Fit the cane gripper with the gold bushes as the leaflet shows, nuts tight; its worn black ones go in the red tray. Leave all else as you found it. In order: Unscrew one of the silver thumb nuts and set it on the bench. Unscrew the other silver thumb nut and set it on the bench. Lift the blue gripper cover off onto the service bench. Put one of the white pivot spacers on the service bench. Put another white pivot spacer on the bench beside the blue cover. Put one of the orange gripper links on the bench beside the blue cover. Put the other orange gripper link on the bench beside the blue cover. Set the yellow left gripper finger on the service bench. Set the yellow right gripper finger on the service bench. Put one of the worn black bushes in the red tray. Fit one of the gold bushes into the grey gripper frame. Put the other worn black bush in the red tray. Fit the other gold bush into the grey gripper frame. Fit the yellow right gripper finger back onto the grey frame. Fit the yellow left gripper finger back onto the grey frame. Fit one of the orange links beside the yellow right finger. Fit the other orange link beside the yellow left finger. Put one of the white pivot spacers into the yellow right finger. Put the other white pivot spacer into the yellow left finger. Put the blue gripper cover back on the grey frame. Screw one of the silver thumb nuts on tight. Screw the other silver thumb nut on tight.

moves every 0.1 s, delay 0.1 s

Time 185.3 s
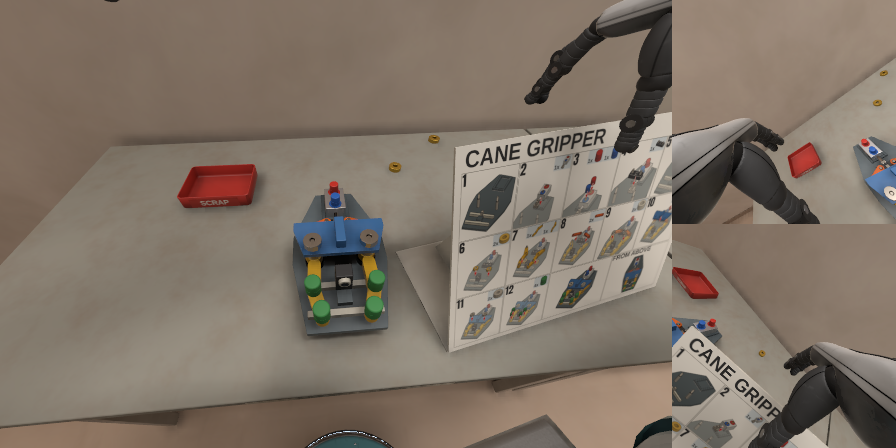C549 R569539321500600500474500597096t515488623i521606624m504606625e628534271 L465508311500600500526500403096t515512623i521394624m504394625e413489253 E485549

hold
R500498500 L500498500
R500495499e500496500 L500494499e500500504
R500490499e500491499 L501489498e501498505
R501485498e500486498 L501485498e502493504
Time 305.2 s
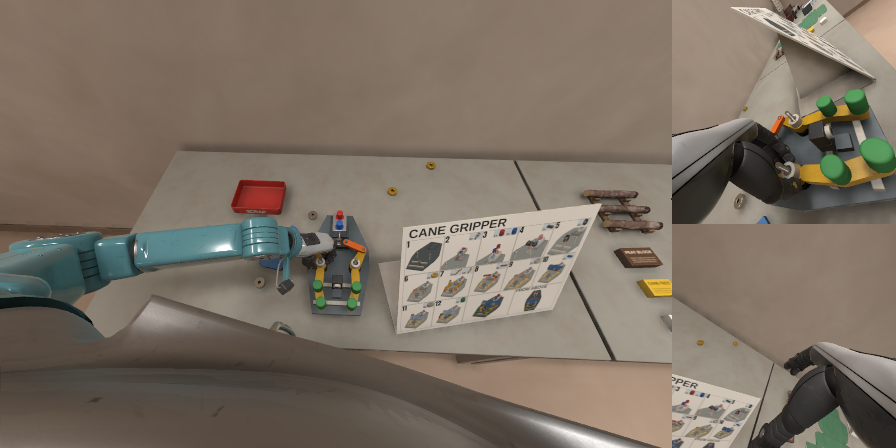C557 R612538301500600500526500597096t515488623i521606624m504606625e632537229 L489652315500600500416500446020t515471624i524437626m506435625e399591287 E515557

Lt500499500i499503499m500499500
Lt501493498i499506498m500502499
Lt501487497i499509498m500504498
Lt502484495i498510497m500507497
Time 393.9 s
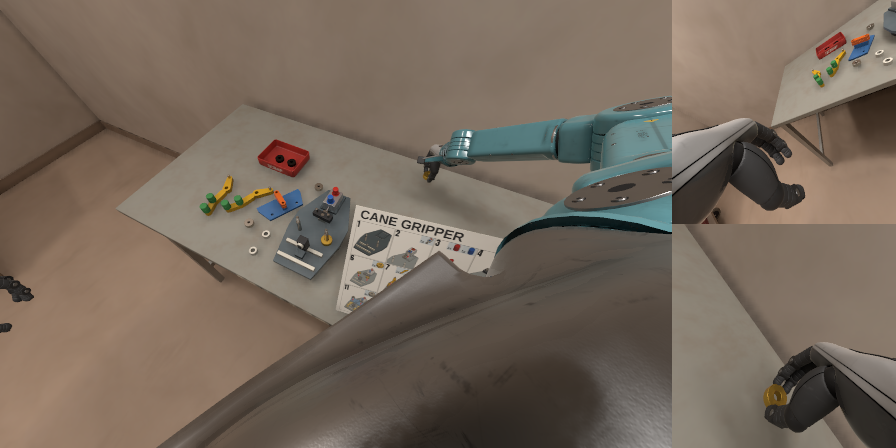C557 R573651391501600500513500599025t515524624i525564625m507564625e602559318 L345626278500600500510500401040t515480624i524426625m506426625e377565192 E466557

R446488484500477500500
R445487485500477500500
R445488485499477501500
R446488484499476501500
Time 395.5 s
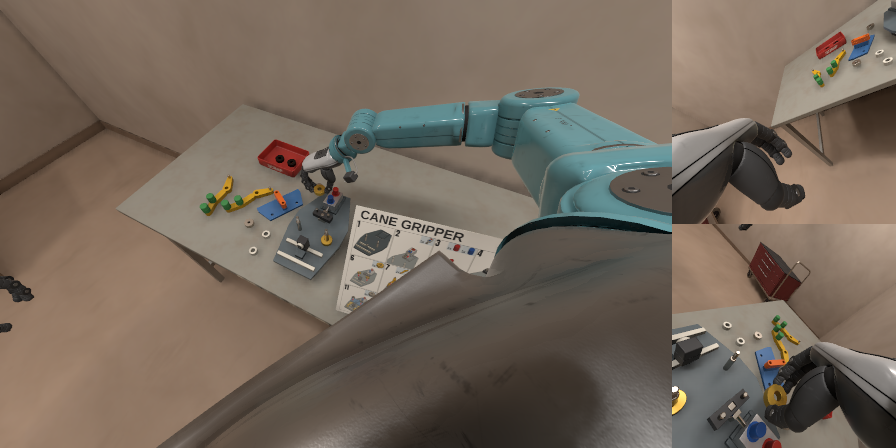C557 R487636362501600500403501526025t515524624i525564625m507564625e574565334 L345627278500600500510500401040t515480624i524426625m506426625e378565192 E466557

R479500475500470500500
R479504475500471500500
R482507478500475500500t503517496i498491498e476507503
R487509483500481500500
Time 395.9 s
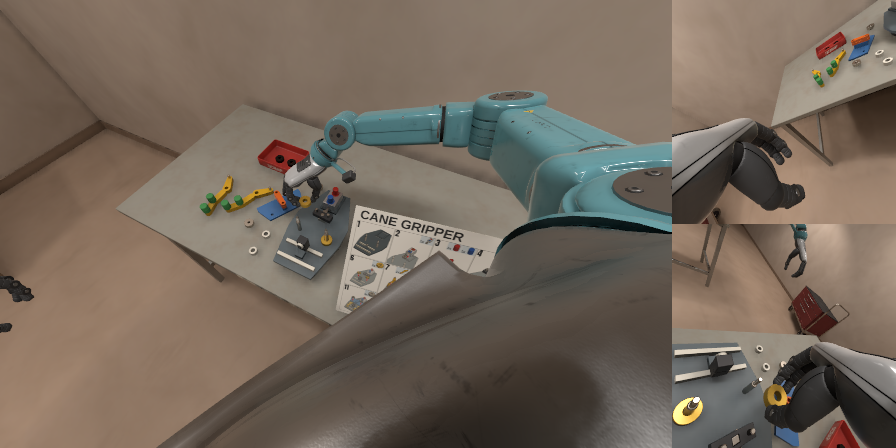C557 R477636351500600500401500483025t515524624i525564625m507564625e565568335 L345627278500600500510500401040t515480624i524426625m506426625e377565192 E466557

R491508489500487500500
R494506493500492500500
R497503497500495500500
hold
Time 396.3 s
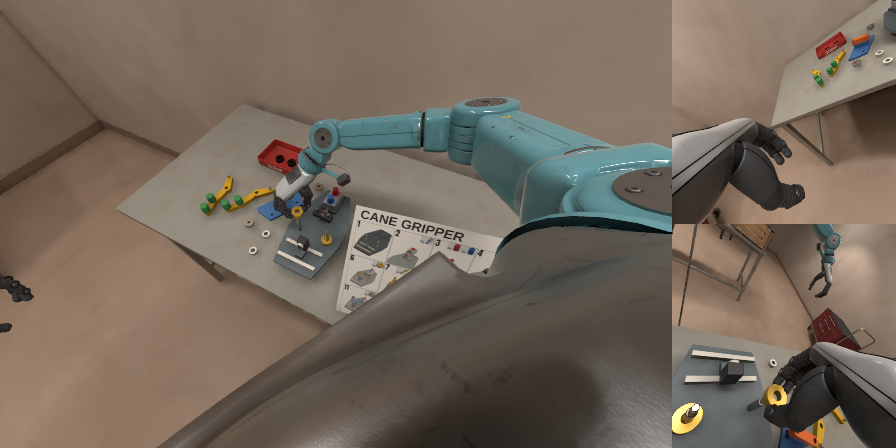C557 R473639346500600500407500463025t516524624i524565626m507564625e558570336 L345626278500600500510500401040t515480624i524426625m506426625e377565192 E466557

hold
hold
R501505500
R501509500
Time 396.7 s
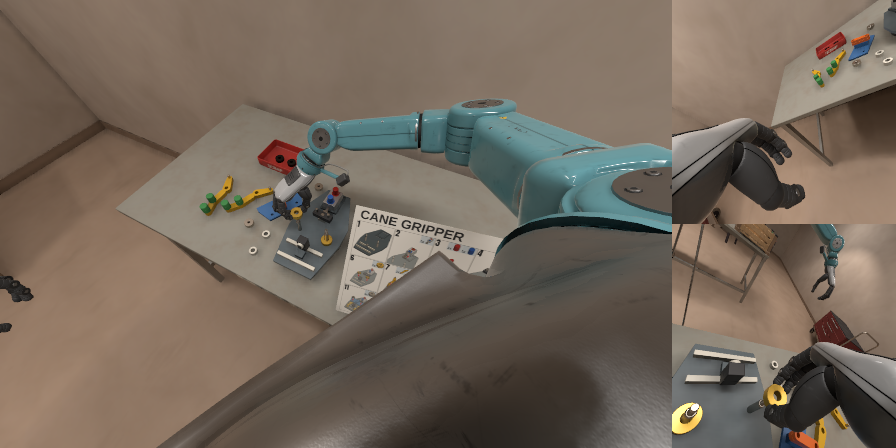C557 R473640345500600500408500461025t516524624i524565626m507564625e558570336 L345626278500600500510500401040t515480624i524426625m506426625e377565192 E466557

R501510500
R500509500
R500512500
R500516500
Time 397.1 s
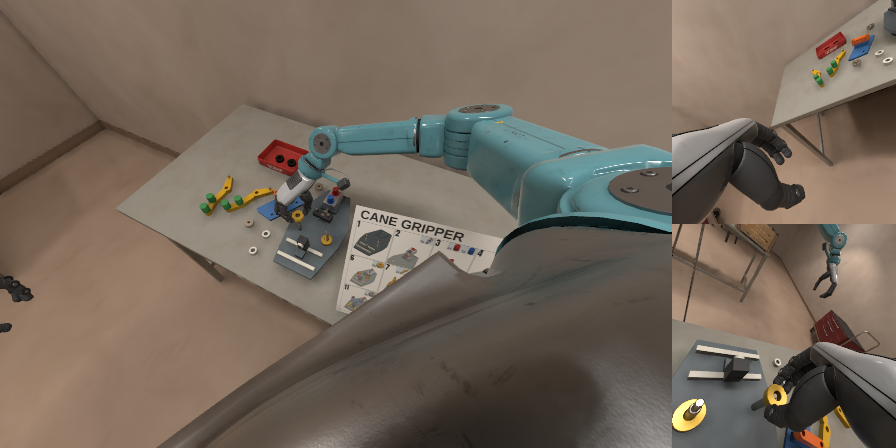C557 R473644345500600499408500461025t516524624i524565626m507564625e557572335 L345626278500600500510500401040t515480624i524426625m506426625e377565192 E466557

R500517500
R500517500
R501522500
R501523500
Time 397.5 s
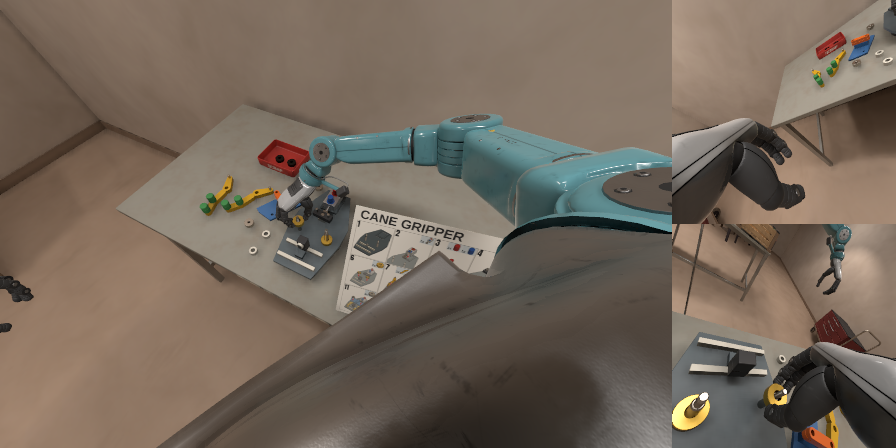C557 R473650345500600499408500461025t516524624i524565626m507564625e555576333 L345626278500600500510500401040t515480624i524426625m506426625e378565192 E466557

R501519500501500500500
R501512500
hold
hold
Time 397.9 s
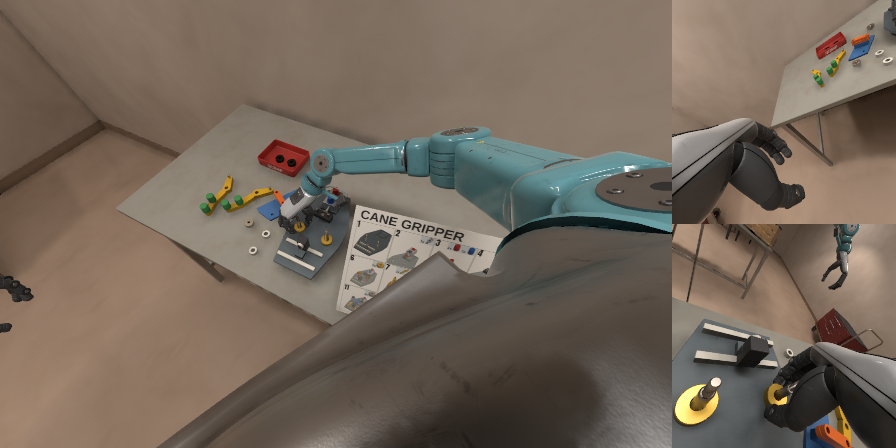C557 R473658345500600500408500461025t516524624i524565626m507564625e553580331 L345626278500600500510500401040t515480624i524426625m506426625e378565192 E466557

hold
Rt500508498i499495498m500497499
R501500501t501500500i500499500m500499500
R501500501500499500500t500499500i500501500m500501500
R501498501t500498500i500501500m500501500
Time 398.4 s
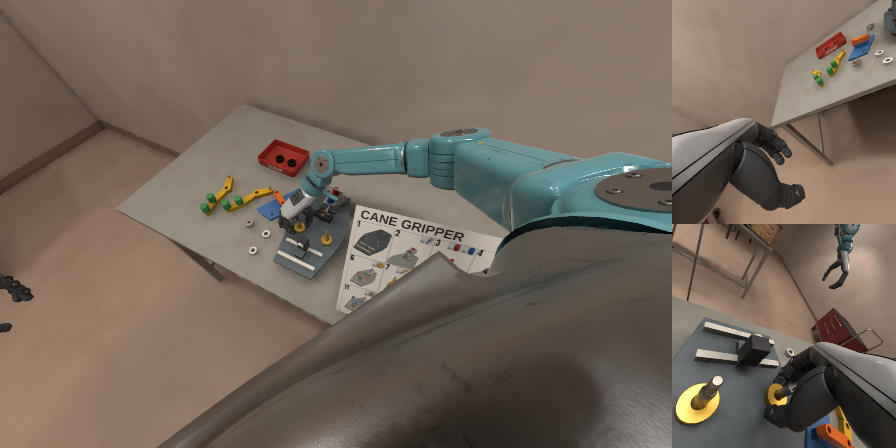C557 R473658345500600500408500461026t516524624i524566626m507565625e552580331 L345626278500600500510500401040t515480624i524426625m506426625e378565192 E466557

R501491500500500500500t500498500i500502500m500502500e503492504
R500480500500501500500t500497500i500502500m500502500
R500464500t500492500i499511499m500509499
R501451500t500495500i499509499m500509500
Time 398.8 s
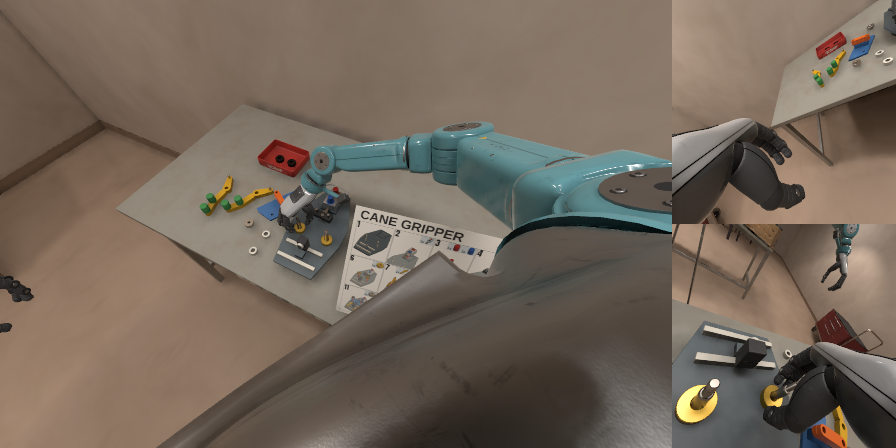C557 R473656346500600500408500460031t516522624i525568626m507567625e554577332 L345627278500600500510500401040t515480624i524426625m506426625e378565192 E466557

R503443501t499498500i499506499m500506500
R507440501i500501500e520470509
R510439501e519469508
R512439501i500499500e518471505
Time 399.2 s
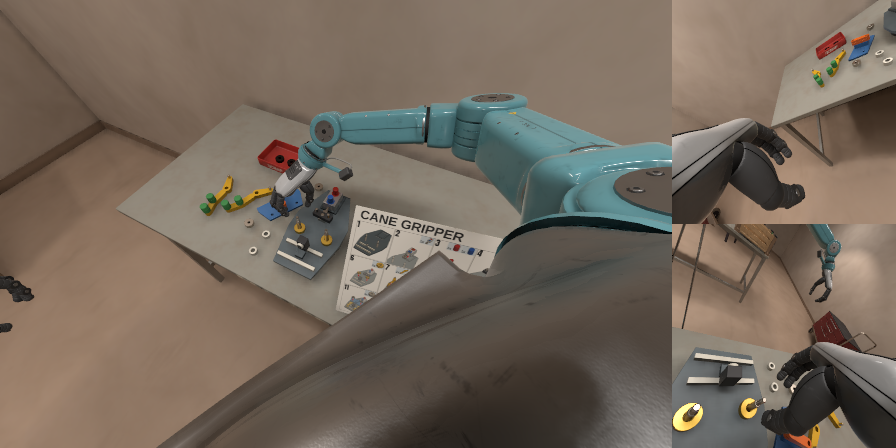C557 R474632346500600501408500461044t515517624i524577625m507576625e561566336 L345627278500600500510500401040t515480624i524426625m506426625e377565192 E466557

R512439501e517473503
R512440501e515474502
R513442502
R513445504
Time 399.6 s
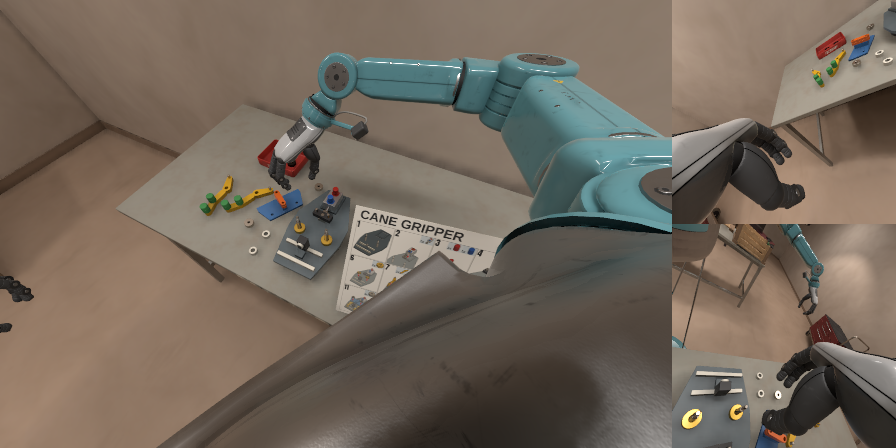C557 R479609346500600501408500461043t515517624i524576625m507576625e569554338 L345627278500600500510500401040t515480624i524426625m506426625e377565192 E466557

R511456505
R509469505
R506482504
R503489503500501500500
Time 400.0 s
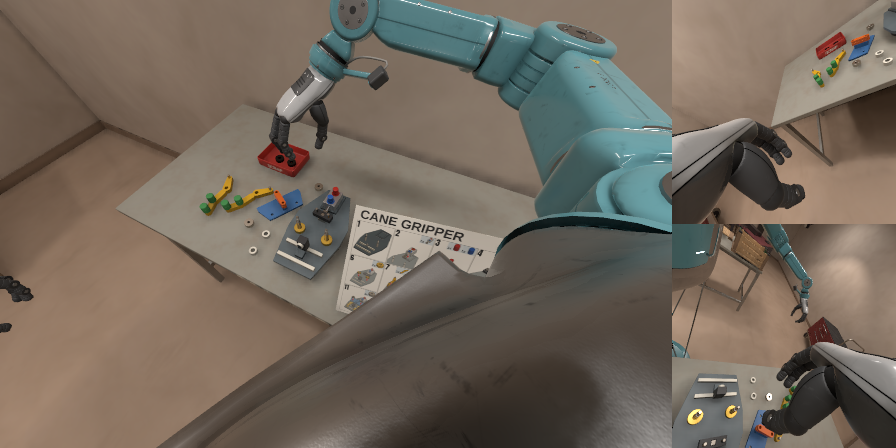C557 R484588348500600500408500461043t515517624i524576625m507576625e572547338 L345626278500600500510500401040t515480624i524426625m506426625e377565192 E466557

hold
R501499500
hold
hold
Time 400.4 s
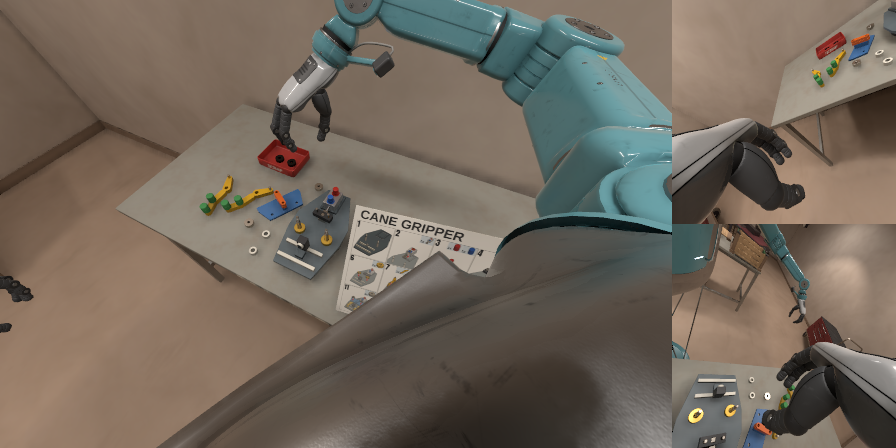C557 R485584349500600500408500462043t515517624i524576625m507576625e573546338 L345626278500600500510500401040t515480624i524426625m506426625e377565192 E466557

hold
L506504495500505500500
L511508491500510500500
L514511488500514500500
L515511488500514500500
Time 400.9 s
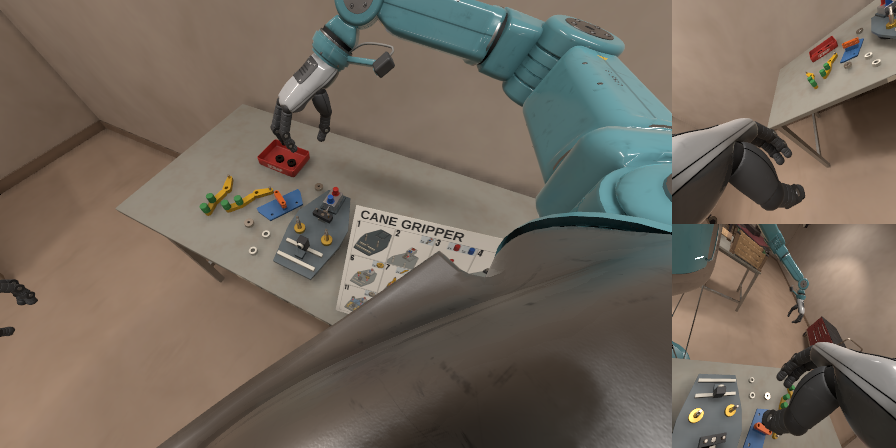C557 R485584349500600500408500462043t515517624i524576625m507576625e573546338 L347628276500600500503500400040t515480624i524426625m506426625e378565190 E466557

L512509491500511500500
L507505494500506500500
L503502498500503500500
hold
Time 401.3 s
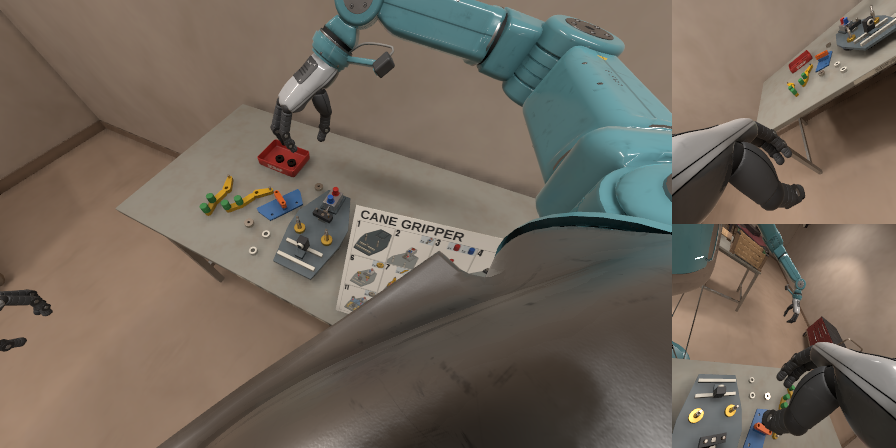C557 R485584349500600500408500462043t515517624i524576625m507576625e573546338 L352632272500600500488500401040t515480624i524426625m506426625e378566188 E466557

hold
hold
B500501498
B501503493
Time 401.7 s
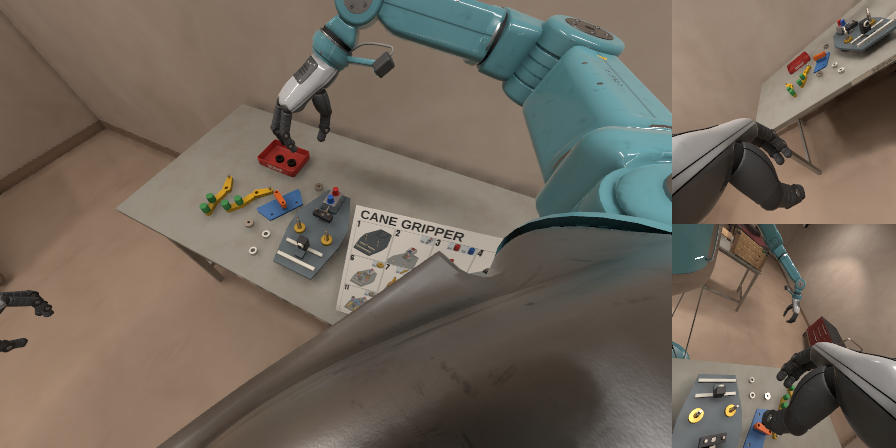C557 R485584349500600500408500462043t515517624i524576625m507576625e573546338 L352632272500600500487500401040t515480624i524426625m506426625e378566188 E466557

B503506485
B505509476
B507512468
B508515461
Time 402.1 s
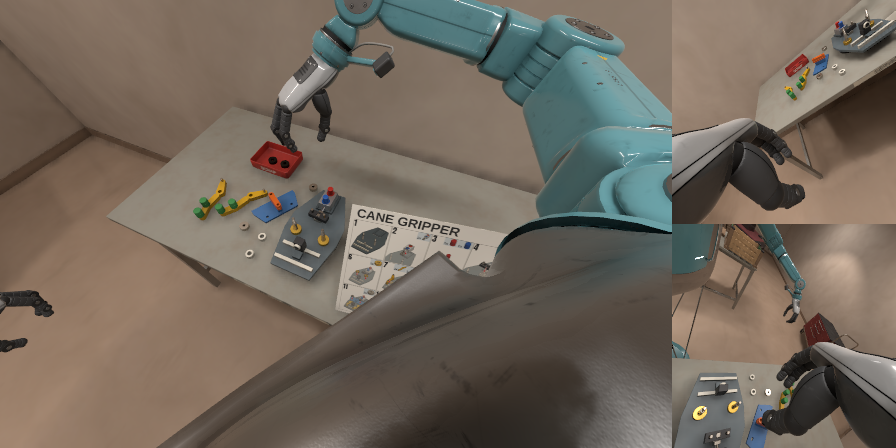C557 R485584349500600500408500462043t515517624i524576625m507576625e573546338 L352632272500600500487500401040t515480624i524426625m506426625e378566188 E466557

B509518455
B511520448
B512522442
B513524437
